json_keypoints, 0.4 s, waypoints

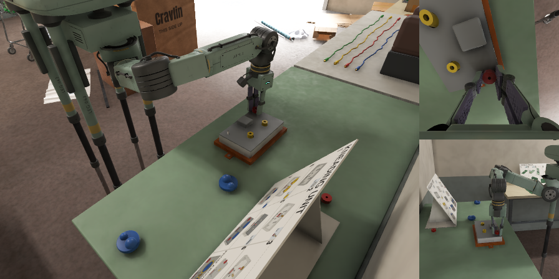R 638 250 70, 0 0 -100, -95 30 0, 25. Base. Camera 1060 -445 622, -52 54 -66, 74 67 -3
{"arm": {"points": [638.0, 250.7, 189.9, 659.9, 243.7, 70.0, 616.8, 257.1, 69.8]}, "base": [0.0, 0.0, 0.000]}

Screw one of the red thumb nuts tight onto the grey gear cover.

{"arm": {"points": [637.6, 251.6, 188.8, 644.5, 234.8, 68.9, 630.8, 267.5, 68.8]}, "base": [-0.1, 0.0, 0.000]}
